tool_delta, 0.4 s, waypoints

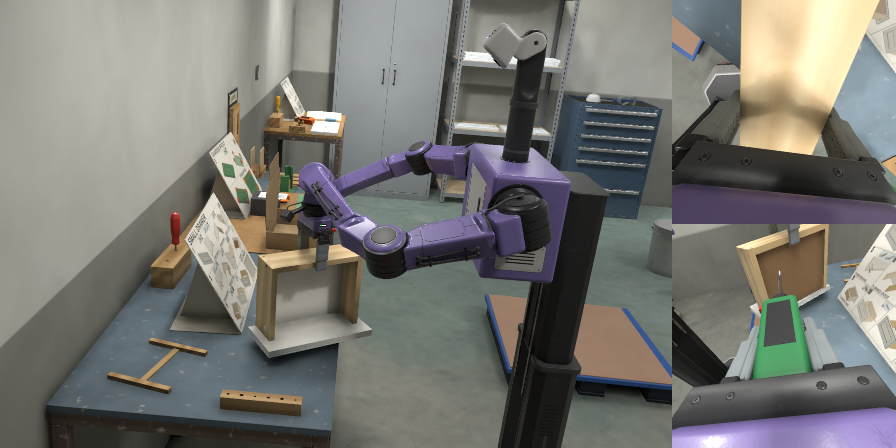R 19 674 1906, -4 23 -97, -100 0 5, 46. L -17 642 1548, 0 100 0, -48 -1 87, 90. Base. Camera 878, 2 33 94, 100 -7 0

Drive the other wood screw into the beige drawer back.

R501499500500500500490 L492498496501500540490 B500500500
